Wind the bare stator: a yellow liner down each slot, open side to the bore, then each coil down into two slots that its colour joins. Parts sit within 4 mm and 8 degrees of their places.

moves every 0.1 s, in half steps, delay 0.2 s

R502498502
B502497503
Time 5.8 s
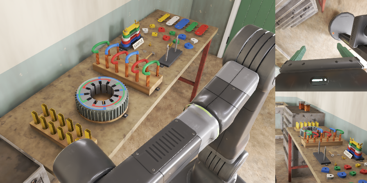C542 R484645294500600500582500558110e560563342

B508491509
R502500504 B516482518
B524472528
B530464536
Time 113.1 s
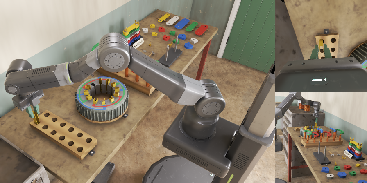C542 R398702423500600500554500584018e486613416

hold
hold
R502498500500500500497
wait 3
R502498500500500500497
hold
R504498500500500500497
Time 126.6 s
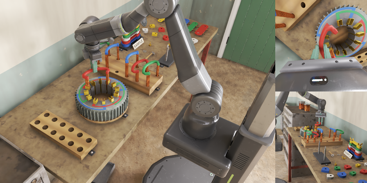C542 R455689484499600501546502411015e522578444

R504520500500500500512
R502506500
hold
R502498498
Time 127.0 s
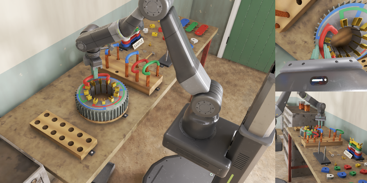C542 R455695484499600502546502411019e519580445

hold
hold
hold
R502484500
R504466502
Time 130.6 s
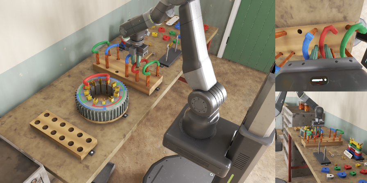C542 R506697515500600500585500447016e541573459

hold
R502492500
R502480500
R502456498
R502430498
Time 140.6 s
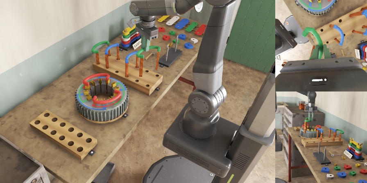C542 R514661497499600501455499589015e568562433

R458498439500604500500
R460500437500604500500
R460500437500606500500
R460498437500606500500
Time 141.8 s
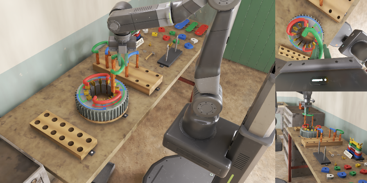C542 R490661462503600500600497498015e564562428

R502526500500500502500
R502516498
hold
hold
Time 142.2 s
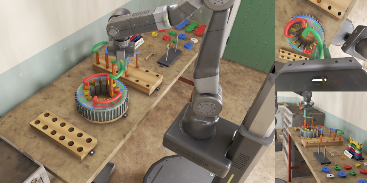C542 R490667461503600500600497496015e562562429

hold
R500500502500502502500
R500504504502502504500
R500504502
R502502500
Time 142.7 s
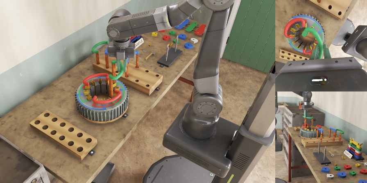C542 R490667462502600500600498495015e562562429

R502504500
R502506500
R502506500
R500506500
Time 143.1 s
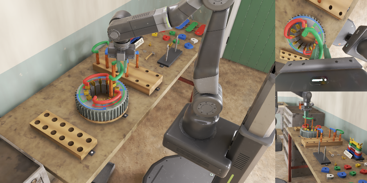C542 R490669462502600500600498495015e561562429

hold
hold
hold
R502512498
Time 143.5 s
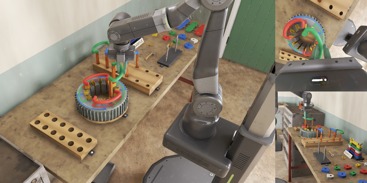C542 R490670462502600500600498495015e560562429

R502532498
R502554500
R502566500
R500566500
R500558500
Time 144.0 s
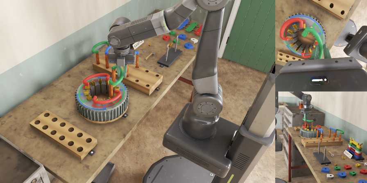C542 R490679462502600500600498495015e554564430

R502538500
R502520500500500500512
hold
R502500500
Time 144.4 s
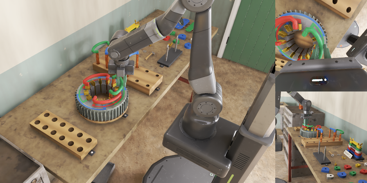C542 R490690462502600500600498495015e547566432

hold
hold
hold
hold
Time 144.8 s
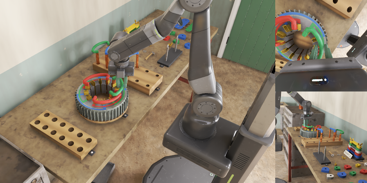C542 R490691462502600500600498495027e546566432

hold
R502486498
R500470500
R498450506500494502500
R495442518500486500500
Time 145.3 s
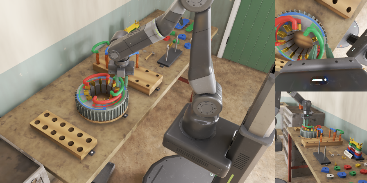C542 R490688462502600500600498495027e549565432

R483456541500466500500
R469480566500444500500
R458494591500424500500
R453498607500410500500
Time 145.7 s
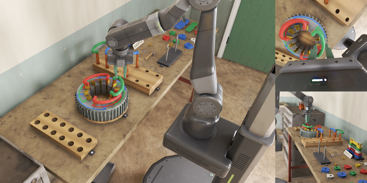C542 R486679470501600500598499520027e550565433

R450500613500402500500
R450500615500400500500
R450500615500400500500
R450500613500402502500
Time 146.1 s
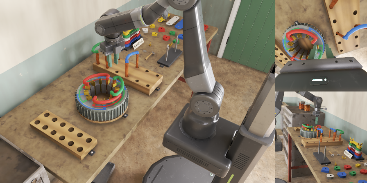C542 R475679494501600500562499579027e537571445

R450498613500402502500
R450498613502400502500
R448498611502400500500
R448500611502402500500
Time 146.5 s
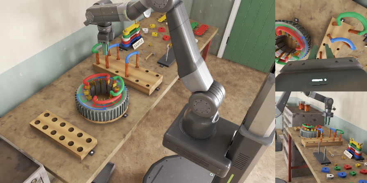C542 R464679519500600500493500600027e524582460

R452502609500406500500
R457504601500412502500
R465518578500430502500
R474532552502450500500
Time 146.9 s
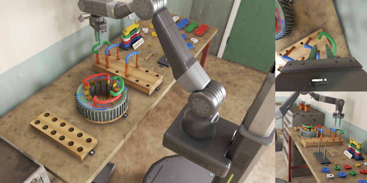C542 R453679543500600499430501572027e513599476

R486546525502472500500
R495552508
R502540500
R502522498502500502494
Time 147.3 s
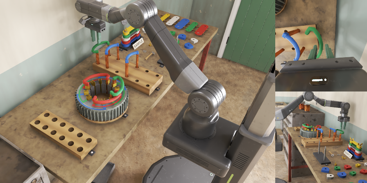C542 R450689550500600499415501553027e508609482

R500508498
R500504498500500500500
hold
hold
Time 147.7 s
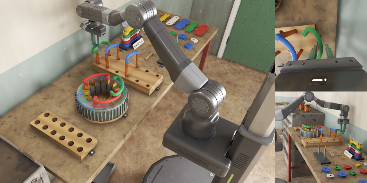C542 R450692550500600500415500553024e508609482

hold
hold
hold
R502498498500500500479
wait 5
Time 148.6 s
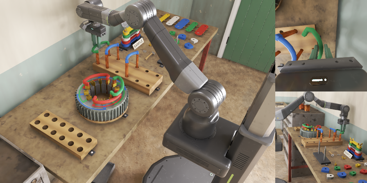C542 R450693550500600500415500553017e508609482

R500490500
R500478500
R500450500
R500420498
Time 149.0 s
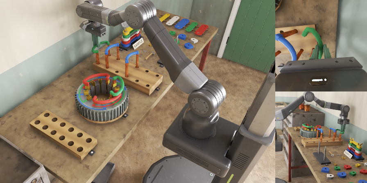C542 R450691550500600499415501553016e508609482

R502400498
R502392498
R501392490
R500398478500496500500
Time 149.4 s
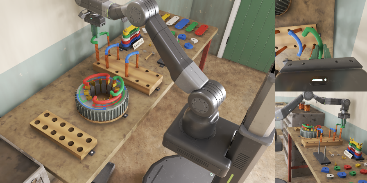C542 R450672550500600500415500553015e510605480

R497416452500492500500
R495440423500488500500
R493466397500482500500
R492484381500480502500
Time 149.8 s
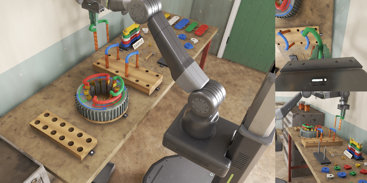C542 R449655541500600500413500548015e513597473

R491494375500480502500
R491496373500478500500
R491498375500478500500
R491498375500478500500
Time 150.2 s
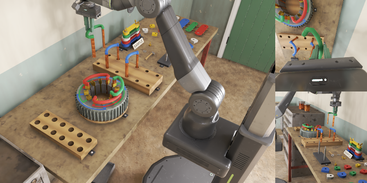C542 R447653515499600501406498534015e519584457

R491496375500478500500
R491496375498478500500
R492498377498480502500
R492500383500480502500
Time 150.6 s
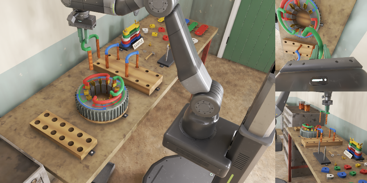C542 R444653488498600500402498518015e525576443

R495508399500482500500
R495524425498488500500
R497540458498492500500
R501552482
